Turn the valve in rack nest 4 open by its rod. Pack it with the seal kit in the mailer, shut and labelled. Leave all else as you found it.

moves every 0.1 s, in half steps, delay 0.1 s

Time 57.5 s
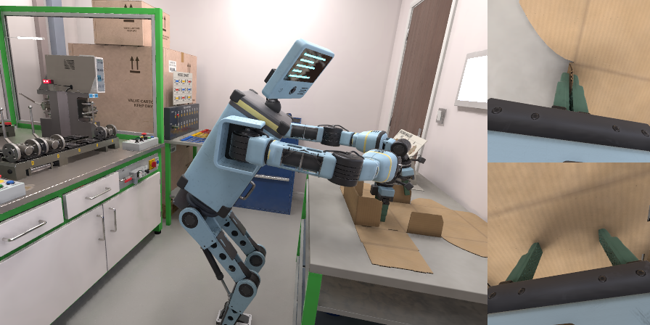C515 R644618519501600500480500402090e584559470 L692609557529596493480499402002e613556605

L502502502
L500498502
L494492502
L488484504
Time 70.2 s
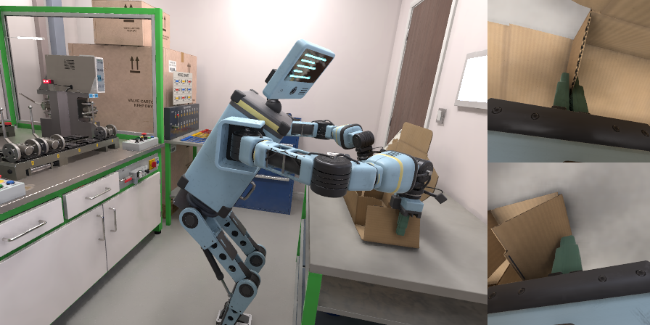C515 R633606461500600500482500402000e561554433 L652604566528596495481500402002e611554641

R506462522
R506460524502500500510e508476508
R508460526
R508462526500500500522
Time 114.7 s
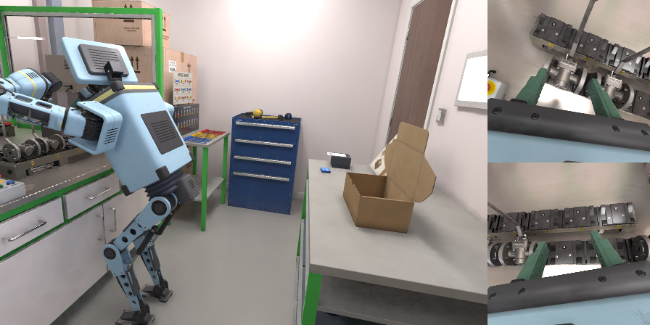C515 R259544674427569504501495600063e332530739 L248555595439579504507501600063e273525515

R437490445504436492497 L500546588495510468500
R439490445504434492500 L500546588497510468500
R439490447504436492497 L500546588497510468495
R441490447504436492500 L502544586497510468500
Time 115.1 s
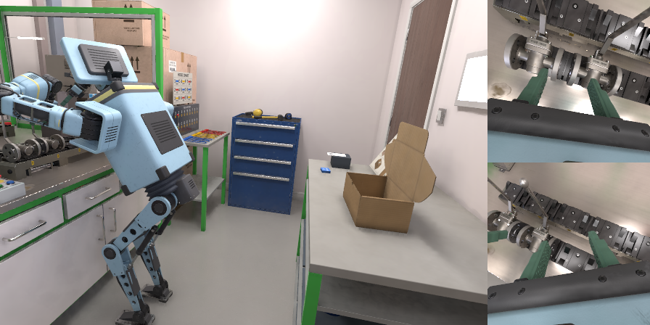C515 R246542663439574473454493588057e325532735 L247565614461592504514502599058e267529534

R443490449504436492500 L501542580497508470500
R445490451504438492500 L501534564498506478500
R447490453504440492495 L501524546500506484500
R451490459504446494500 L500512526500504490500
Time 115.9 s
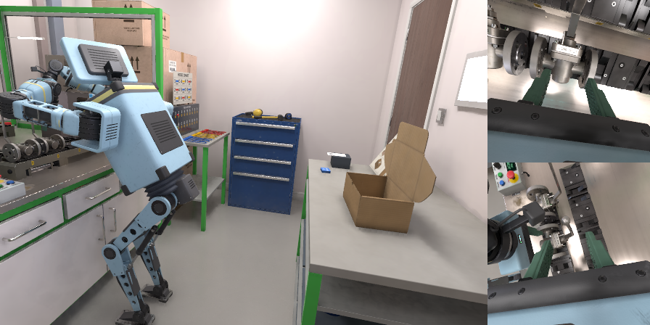C515 R226538644484582444404500527052e299530702 L248575632483599503521500598055e265536555

R492498496502492500497
hold
R500502502
hold
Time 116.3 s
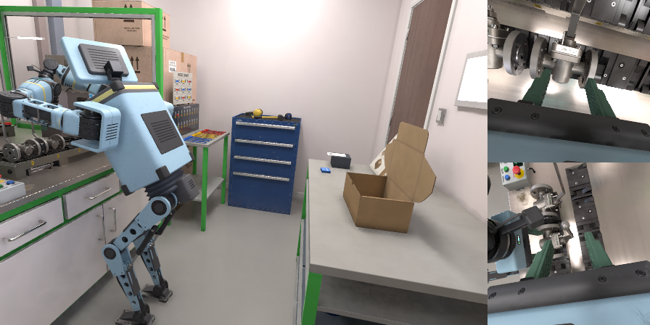C515 R225538643488582444402500521049e297528695 L248575632483599503521500598055e265535555

hold
L500500500
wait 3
R500502496 L500506498
R500506492 L498512496
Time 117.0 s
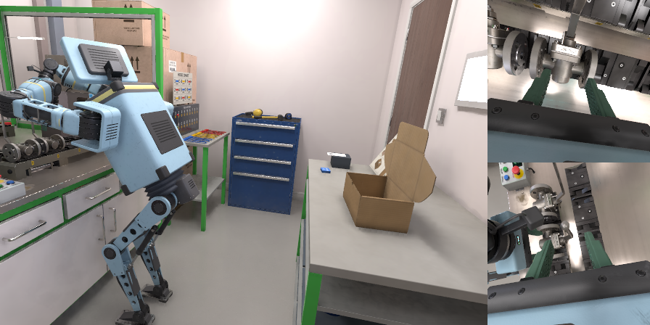C515 R225538643488582444402500521049e297528695 L248575632483598504521500598055e265535555

R500512486 L498520494
R500516482500502500500 L496526494
R500516478 L496528494500502500500
R500516480e502504502 L498528494
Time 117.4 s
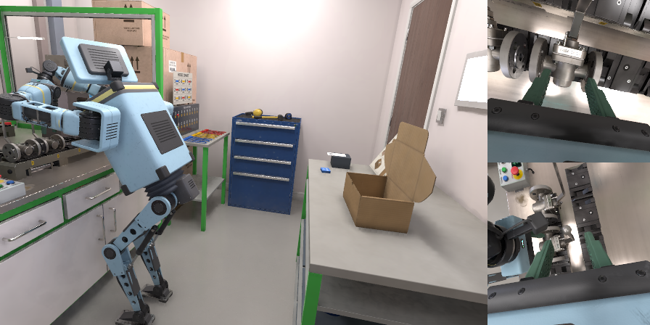C515 R225541640487582444402500522049e297530695 L247580631483599504521500598055e264537554

R498520480 L498528496
R496520484 L496526498
R496520482 L494522500
R498524484 L496524500
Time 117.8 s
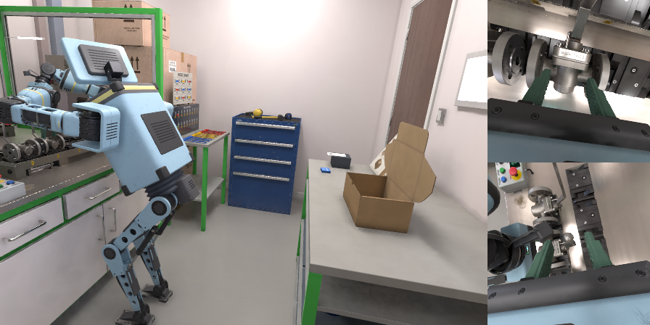C515 R224545636487582444402500522049e296531694 L246585630483599504522500598055e264541552

R498520488 L496520500
R498512492 L498516500e500502498
L498508500
hold
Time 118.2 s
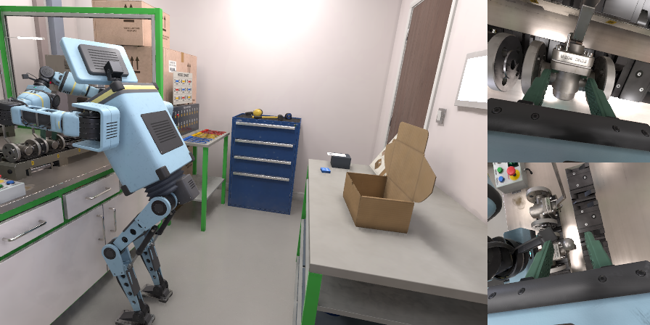C515 R224548633487582444402500522049e295533694 L246589631483599504522500598055e263543552

hold
R500500502500502500462 L500500500500500500540
R500500500 L500500500500500500540
L500500500500500500540
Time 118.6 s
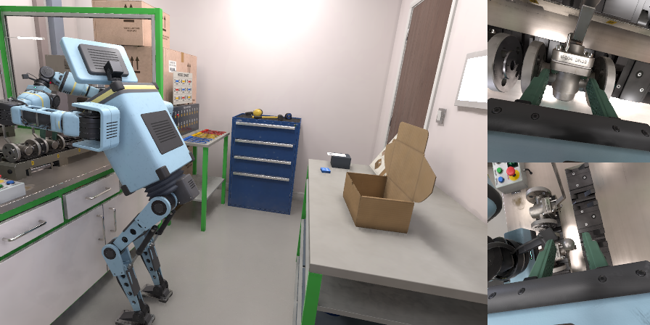C515 R224548633487582444403500522035e295533694 L246589631483599504522500598067e263543552

L500500502500500500537
L500500502
hold
hold
R500500500500498500490
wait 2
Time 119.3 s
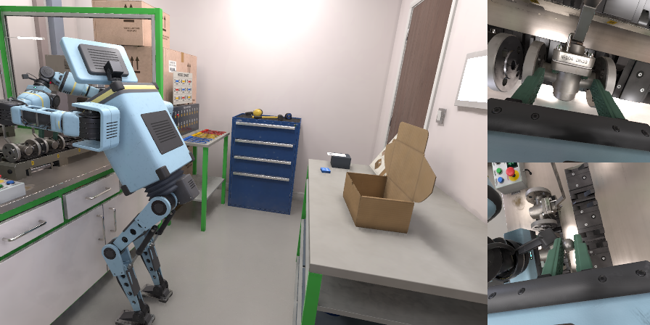C515 R223548633487582444403500522017e295533694 L246589630483599503522500598073e263543552

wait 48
R502500502
hold
hold
hold
hold
R502500506500500498500
R504500512
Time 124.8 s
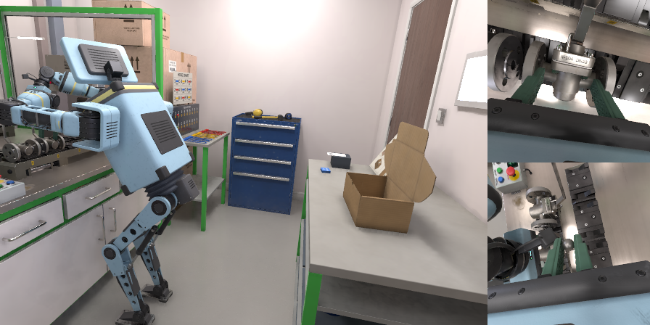C515 R224548633487582444402499522017e295534694 L246589630483599503522500598073e263543552

R506502522502500498500
R509502532506500498500
R511506544508500498500
R513510554508500498500
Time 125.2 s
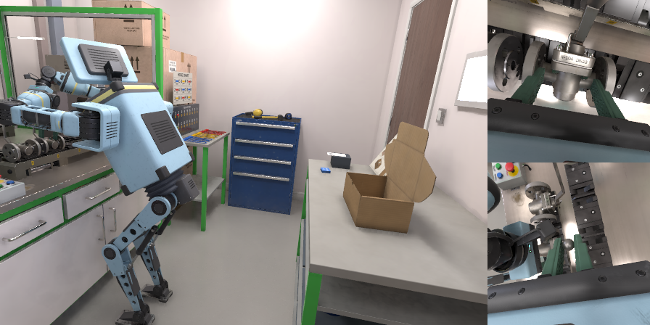C515 R225548637487583446402500522017e296534696 L246589630483598503522500597073e263543552

R515516564510500496500
R517524570512500496500
R517532574514500496500
R519540574516500496500e519506542
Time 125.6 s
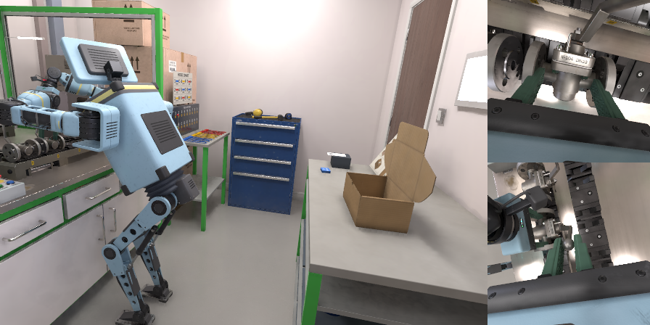C515 R227552650488587452403499522017e299535703 L246589630483598503522500597073e263543552

R519548572516500494500
R519552568514500494500
R517560564514498494500
R517566560516498496500
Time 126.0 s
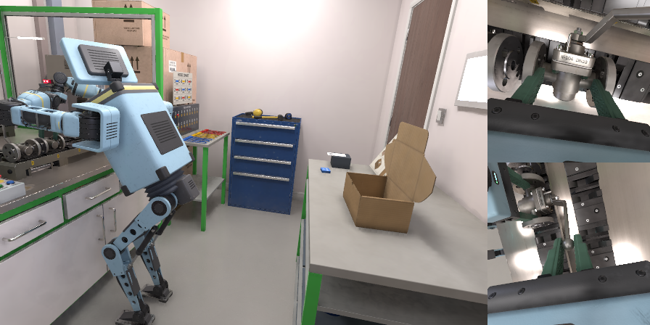C515 R230560665490591460403499523017e303537712 L246589630483598504522500597073e263543552

R517572554516500496500
R515574546514500494500
R515576540514498494500e514522522
R513576532514498494500
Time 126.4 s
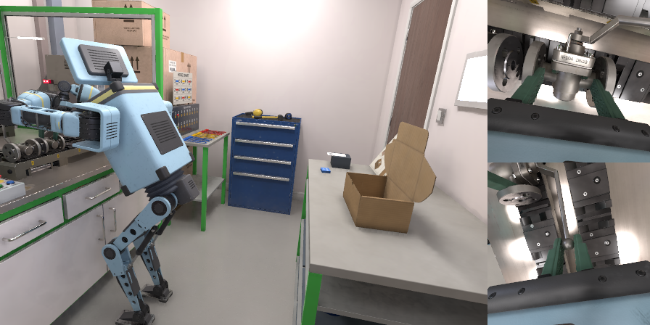C515 R233574675492595470403499523017e306543718 L246589630483598504523500597073e263543552

R512570524512500494500
R510566518512500496500
R510562514510498496500
R510554510508498496500
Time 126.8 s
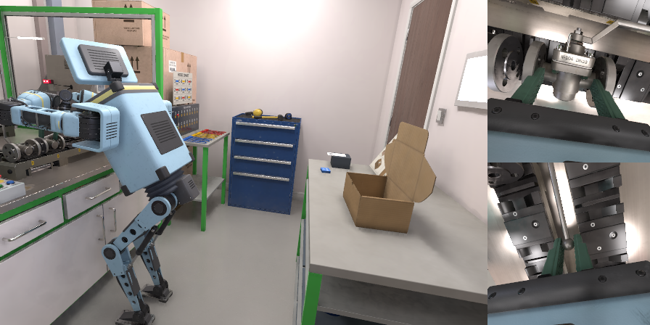C515 R233588680494597478403499523017e308547721 L246589630483598503523501597073e263543552

R508548506508500496500
R508544504508500494500
R508534502
R508526502504498496500
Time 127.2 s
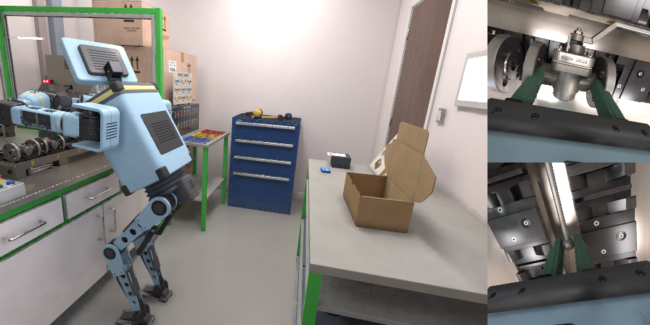C515 R234596681495598483403499523017e307551721 L245589630483599503523501597073e263543552

R508520502
hold
hold
hold
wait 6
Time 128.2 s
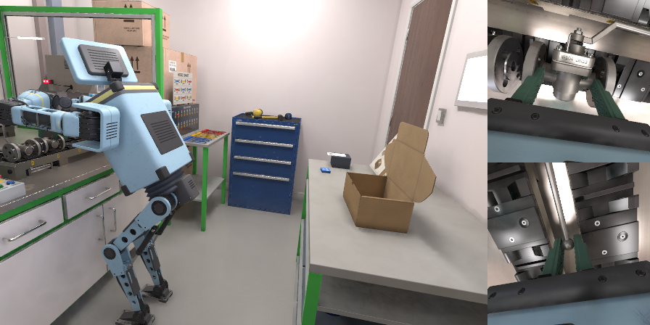C515 R234597681495599484403499522017e307552721 L245589631484599502524501597073e263543553

hold
R506514500 L502500500
R506512500 L502498500
R504508500500500498500 L502494500
R502502502 L502486500
R502494502500500496500 L504476500
R504482502498500496500 L504462500504496500500
R506468500498500492500e494478490 L504444500502498496500
R508458500498500488500 L504430498500498492500
